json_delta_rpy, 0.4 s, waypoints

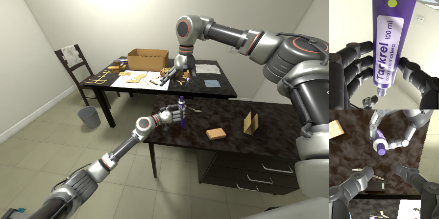R 627 -197 1076, 0 0 -100, 23 97 0, 31, tips 0 -25 145, 23 103 129, 0 23 147, -23 102 129. L 604 -198 938, 39 -92 2, 91 38 -16, 34, tips 0 29 145, 23 -23 147, 0 -23 146, -23 -22 146. Base. Camera 133 -15 1361, 74 -14 -66, -18 -98 0

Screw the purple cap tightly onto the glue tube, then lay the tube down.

{"right": {"position": {"x": -0.3, "y": -0.2, "z": 0.2}, "thumb": {"thumb_x": 0.0, "thumb_y": -0.6, "thumb_z": -0.1}, "index": {"index_x": 0.0, "index_y": -0.2, "index_z": 0.3}, "middle": {"middle_x": 0.0, "middle_y": -0.7, "middle_z": -0.1}, "ring": {"ring_x": 0.0, "ring_y": -0.5, "ring_z": 0.6}}, "left": {"position": {"x": -0.2, "y": 0.0, "z": 0.4}, "grip": 0.15, "thumb": {"thumb_x": 0.0, "thumb_y": -10.7, "thumb_z": -2.8}, "index": {"index_x": 0.0, "index_y": 6.6, "index_z": -1.7}, "middle": {"middle_x": 0.0, "middle_y": 5.3, "middle_z": -0.6}, "ring": {"ring_x": 0.0, "ring_y": 3.9, "ring_z": -1.0}}, "base": {"forward": 0.0, "left": 0.0, "turn_left": -5.4}}
